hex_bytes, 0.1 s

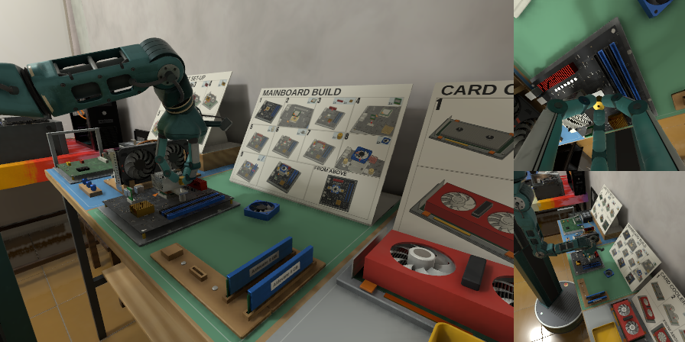R -169 179 569, -12 99 9, -26 5 -96, 13, tips 0 -14 152, 11 7 152, -14 8 152. Base. Camera 1060, -1 29 96, 100 2 0

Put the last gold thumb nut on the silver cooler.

7F57FF80A800800800FF88007F081281380D80D7E3812811800800800
